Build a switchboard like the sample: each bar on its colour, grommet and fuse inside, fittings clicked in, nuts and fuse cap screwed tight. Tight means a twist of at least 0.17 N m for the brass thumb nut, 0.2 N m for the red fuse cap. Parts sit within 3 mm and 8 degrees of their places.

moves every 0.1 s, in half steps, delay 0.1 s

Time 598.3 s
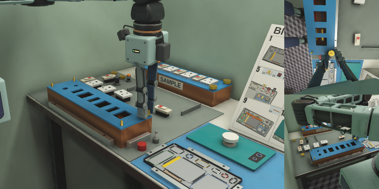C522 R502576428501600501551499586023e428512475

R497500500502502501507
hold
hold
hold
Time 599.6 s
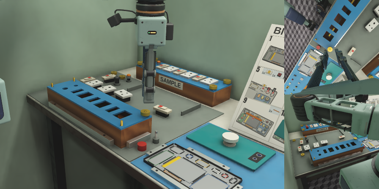C522 R503565430501600500481500598030e429506475

R519476528500394500500e503484500
R512488518500432500500e503490500
R505496506500476500500
hold
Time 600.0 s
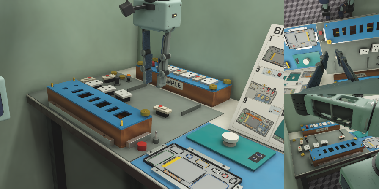C522 R507559436500600500421500562030e429501474

hold
hold
Re494458498
Re487412493
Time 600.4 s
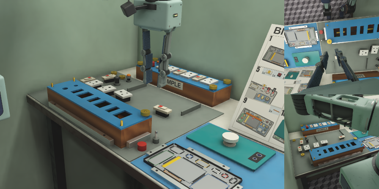C522 R507559435500600500421500561030e430501474

Re488396486
Re492400480
R497500500e495400472
Re500402466
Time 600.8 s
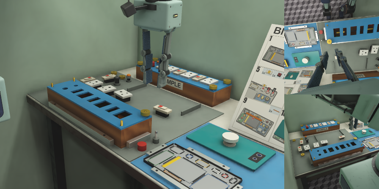C522 R507559436500600500421500561030e428481471

Re505408459
Re508414454
Re511420451
Re514426446
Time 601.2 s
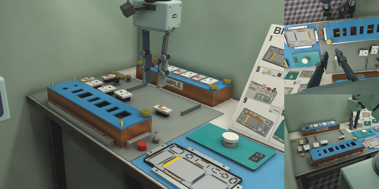C522 R507559435500600500421500561030e429461463

Re515432444
R499500502499498502500e519438442
Re522444442
R502498501500500500500e521452444
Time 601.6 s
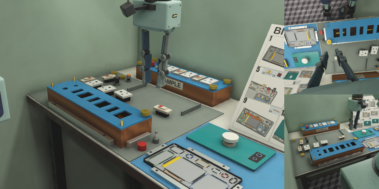C522 R507559436500600500421500561030e432446451

Re521456444
Re521462444
Re521468446
Re520472448
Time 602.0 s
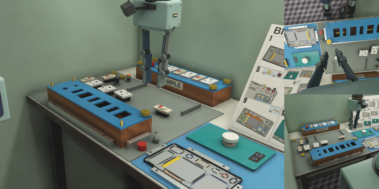C522 R507559436500600500421500561030e437436439

hold
hold
R499500502
hold
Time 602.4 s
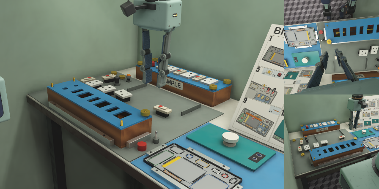C522 R507559436500600500421500561030e439433432

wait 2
R499502504501498498500
R502504514505496496500
R503508527509492494500
R504510540511488491500
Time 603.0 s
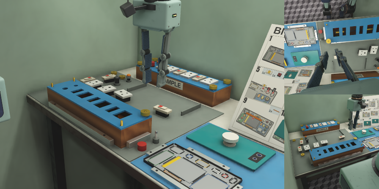C522 R507559437501600501420500560030e439433432

R503512551515486486500
R504510560518484481500
R505508562518484478500
R503504564516482474500
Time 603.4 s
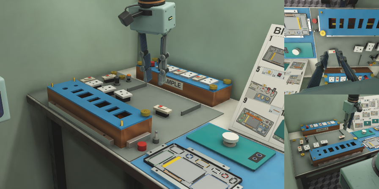C522 R508562447510599513414502551030e439431429

R501500560513482472500e491486481
R499496549509484470500e490484480
R497492535503486468500e490484476
R494490518494488467500e490484473
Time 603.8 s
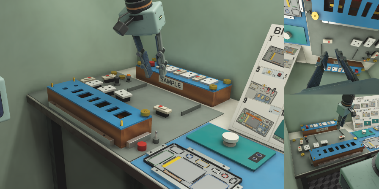C522 R509562460527593524410516541030e437428426

R492486504486488468500e490486476
R493486495480490473500e493488483
R496490495478492479500e499496492
R499494504479494488500e504502501
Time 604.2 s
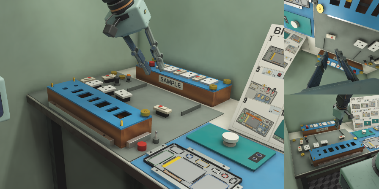C522 R507560462546587519413540530030e435425421

R497498515481496496500
R489502519483496503500
R480506520484494508500
R469510519483494513500e513508509
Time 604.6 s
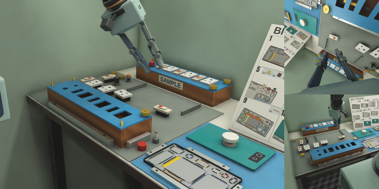C522 R506559464550586508414547521030e437426422

R458514521483494517500e511508513
R445514525485490521500e510508510
R440514526490488525500e511508505
R434512527491488526500e512508504
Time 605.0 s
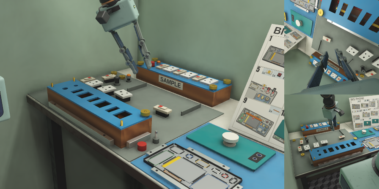C522 R497561469539592500408539511030e439428424

R432510530493488527500e512506504
R432506530496488526500e510506503
R435504529499488526500e510506503
R439500527500488524500e509504501
